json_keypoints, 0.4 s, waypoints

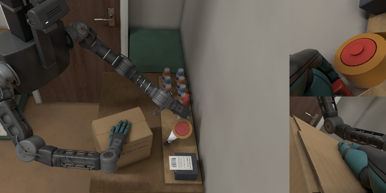R 528 11 157, -19 41 -89, -36 82 45, 28, tips 51 105 74, 27 143 97, 4 153 103, -18 145 98. L 671 369 145, -14 55 -82, -99 -16 6, 16, tips 17 -31 124, 20 -62 126, 4 -60 125, -12 -58 121. Base. Camera 1058 -552 1398, -37 54 -76, 79 61 5
{"right": {"points": [550.2, -38.4, 263.5, 536.3, -8.6, 145.6, 519.1, 30.9, 167.6], "thumb": [50.9, 104.9, 74.0], "index": [26.7, 143.4, 96.9], "middle": [4.4, 153.2, 102.7], "ring": [-17.8, 145.0, 97.8]}, "left": {"points": [688.1, 302.7, 243.6, 653.9, 366.3, 146.2, 688.9, 371.9, 144.0], "thumb": [16.9, -30.6, 124.1], "index": [19.5, -61.9, 125.9], "middle": [4.0, -60.3, 125.1], "ring": [-12.0, -57.9, 121.1]}, "base": [0.0, 0.0, 0.000]}

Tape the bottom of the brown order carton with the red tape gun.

{"right": {"points": [548.7, -37.1, 257.9, 534.8, -8.2, 140.0, 518.5, 29.5, 160.1], "thumb": [50.9, 104.8, 74.4], "index": [26.5, 142.4, 98.1], "middle": [4.1, 151.0, 103.8], "ring": [-18.1, 140.5, 102.4]}, "left": {"points": [656.9, 279.5, 278.2, 660.0, 365.4, 193.8, 680.6, 361.5, 193.2], "thumb": [14.7, -63.6, 109.2], "index": [20.3, -40.4, 116.7], "middle": [4.2, -51.3, 121.1], "ring": [-11.9, -54.0, 119.3]}, "base": [0.1, -0.1, 0.000]}
